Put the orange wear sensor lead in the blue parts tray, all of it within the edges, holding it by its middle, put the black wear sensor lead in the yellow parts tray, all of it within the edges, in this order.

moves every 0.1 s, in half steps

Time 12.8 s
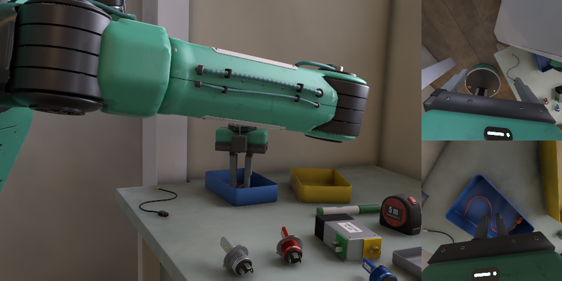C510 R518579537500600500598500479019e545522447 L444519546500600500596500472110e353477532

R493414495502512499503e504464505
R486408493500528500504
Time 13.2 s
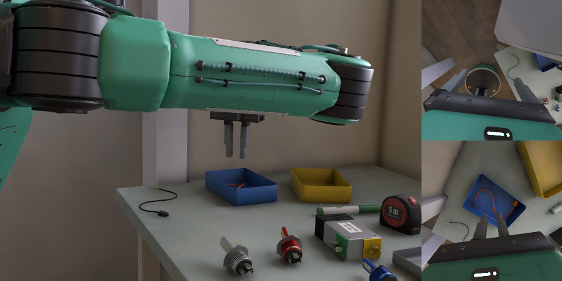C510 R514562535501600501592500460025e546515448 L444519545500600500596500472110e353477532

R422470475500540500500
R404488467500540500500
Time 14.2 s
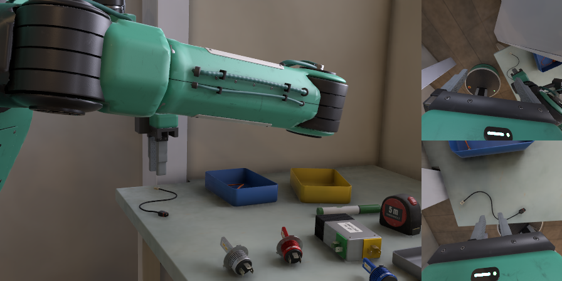C510 R473571521501600500545500411029e540522457 L444519545500600500596500472110e353477532

R492532497500514500500
hold
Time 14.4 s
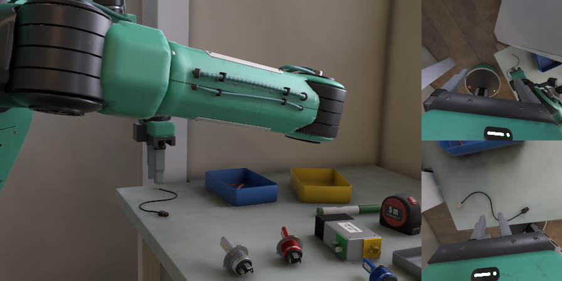C510 R473574521501600500541500409029e539524456 L444519545500600500596500472110e353477532

R499498498
hold
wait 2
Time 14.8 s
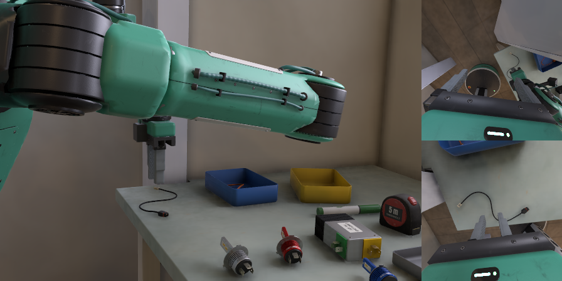C510 R473574521501600500542500409029e539524456 L444519545500600500596500472110e353477532

R502518499
R503540497
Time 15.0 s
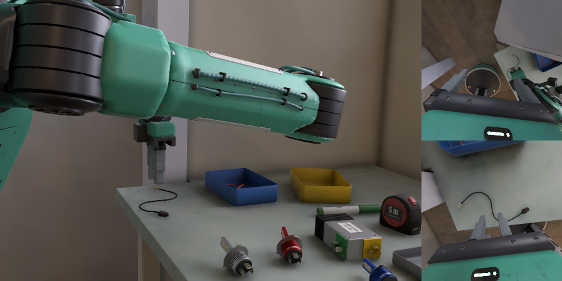C510 R473574521500600500542500409029e540525456 L444519545500600500596500472110e353477532

R503548497e499516496
R502542499
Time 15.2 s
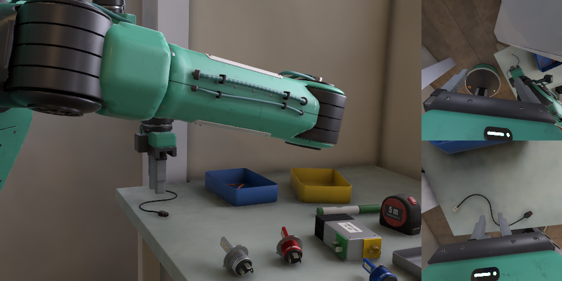C510 R473579521500600500542500409029e540527455 L444519545500600500596500472110e353477532

R500530500
R499520498
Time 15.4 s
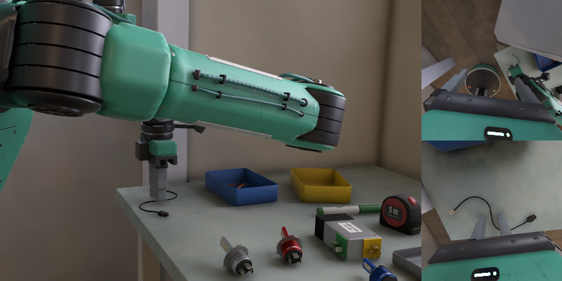C510 R474584521500600500542500409029e539528455 L444519545500600500596500472110e353477532

hold
hold
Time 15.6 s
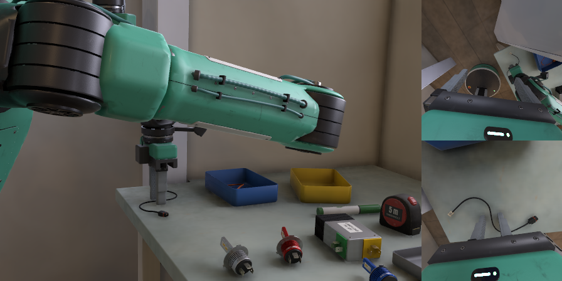C510 R474585521501600500542500409029e539528455 L444519545500600500596500472110e353477532

R496500498500502500471
hold
